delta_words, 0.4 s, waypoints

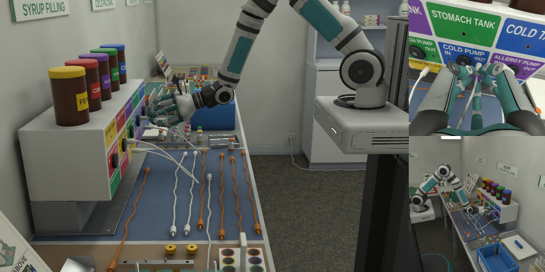R -183 391 1344, -95 30 -8, 16 69 71, 21, tips 0 -19 146, 17 -5 145, 10 15 146, -11 15 146, -17 -6 146. Base. Camera 1375, -1 33 94, 100 2 0

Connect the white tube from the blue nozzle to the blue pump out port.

R right 15 up 11 tipaway 0 open 12t500494501i506497501m504504500r496505501l494499501
